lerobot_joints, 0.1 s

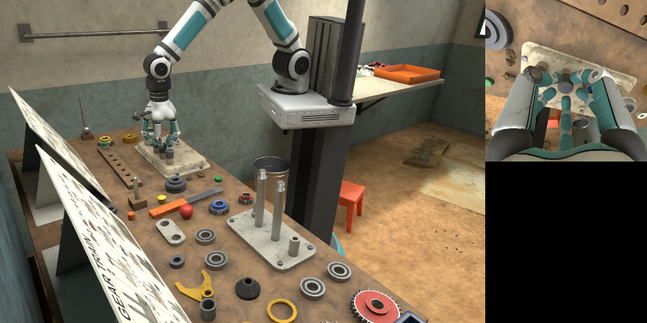R joints -16 30 106 0 44 120, 563 147 89, 0 0 -100, -24 -97 0, 35, tips 0 -25 146, 24 -8 146, 15 21 146, -15 21 146, -24 -8 146. Torso joints 652. Base. Camera 588 1258 572, -24 -86 -45, -97 25 4
{"j1.pos": -16.3, "j2.pos": 30.2, "j3.pos": 105.5, "j4.pos": -0.1, "j5.pos": 44.1, "j6.pos": 120.1, "grip.pos": 22, "thumb_x.pos": 0.0, "thumb_y.pos": -25.0, "thumb_z.pos": 146.0, "index_x.pos": 23.9, "index_y.pos": -7.8, "index_z.pos": 145.7, "middle_x.pos": 14.8, "middle_y.pos": 21.1, "middle_z.pos": 145.9, "ring_x.pos": -15.2, "ring_y.pos": 21.0, "ring_z.pos": 145.6, "little_x.pos": -24.4, "little_y.pos": -8.0, "little_z.pos": 145.7, "t1.pos": 651.7, "forward.pos": 0.0, "left.pos": 0.0, "turn_left.pos": 0.0}

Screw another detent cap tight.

{"j1.pos": -16.3, "j2.pos": 30.2, "j3.pos": 105.5, "j4.pos": -0.1, "j5.pos": 44.1, "j6.pos": 94.7, "grip.pos": 23, "thumb_x.pos": 0.0, "thumb_y.pos": -25.3, "thumb_z.pos": 146.2, "index_x.pos": 24.6, "index_y.pos": -8.2, "index_z.pos": 145.8, "middle_x.pos": 15.4, "middle_y.pos": 21.0, "middle_z.pos": 146.5, "ring_x.pos": -15.1, "ring_y.pos": 21.5, "ring_z.pos": 146.7, "little_x.pos": -25.1, "little_y.pos": -8.4, "little_z.pos": 146.9, "t1.pos": 651.6, "forward.pos": 0.0, "left.pos": 0.1, "turn_left.pos": 0.0}
